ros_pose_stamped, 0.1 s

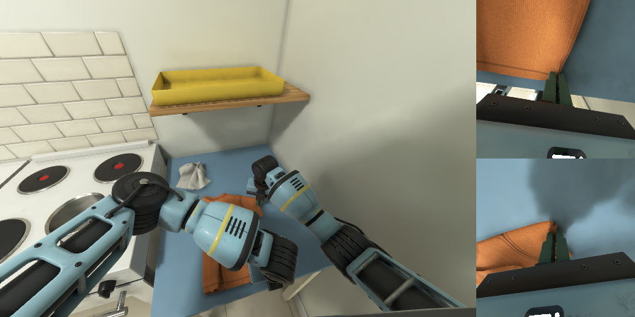R 548 -116 814, 0 1 -100, -30 -96 -1, 4. L 297 -92 815, 13 2 -99, 16 -99 0, 3. Base. Head -3 40. Camera 155 -4 1398, 76 -4 -64, -5 -100 0
right_pose: {position: {x: 0.5482, y: -0.1156, z: 0.8141}, orientation: {x: -0.989, y: 0.150, z: -0.001, w: 0.003}}
right_gripper: {position: 0.0042}
left_pose: {position: {x: 0.2965, y: -0.0922, z: 0.8153}, orientation: {x: -0.995, y: -0.079, z: -0.066, w: 0.005}}
left_gripper: {position: 0.0027}
base: {forward: 0.0000, left: 0.0000, turn_left: 0.000}
head: {pan: -0.050, tilt: 0.702}

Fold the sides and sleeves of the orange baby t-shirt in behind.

right_pose: {position: {x: 0.5476, y: -0.1128, z: 0.8176}, orientation: {x: -0.989, y: 0.148, z: -0.010, w: -0.003}}
right_gripper: {position: 0.0061}
left_pose: {position: {x: 0.2976, y: -0.0902, z: 0.8148}, orientation: {x: -0.995, y: -0.079, z: -0.066, w: 0.005}}
left_gripper: {position: 0.0047}
